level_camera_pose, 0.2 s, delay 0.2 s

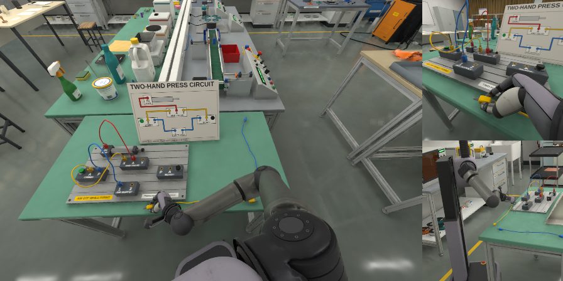R -232 641 183, -72 69 -7, -10 0 99, 4, tips 12 23 104, 14 45 106, 5 36 57, -8 34 51. Base. Camera 668, 0 79 62, 100 0 0
R442660296428569493490500599004t500500500i500500500m500500500r500500500 B500500500

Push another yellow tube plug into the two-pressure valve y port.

R440651304432569475460494591000t502510498i502488496m500500497r500501497
